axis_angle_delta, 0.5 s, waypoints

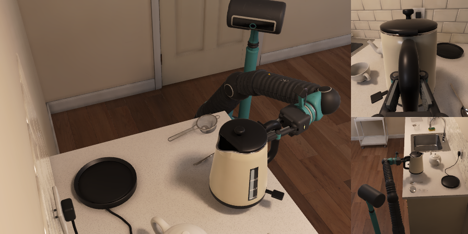R 556 346 1100, 84 -53 -8, -54 -84 1, 5. Camera 1349 449 1824, -69 -31 -65, -40 91 -1

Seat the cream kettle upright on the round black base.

position: -0.1 -0.1 0.7; rotation: -0.41 -0.91 0.04 2.6; gripper: 0.0
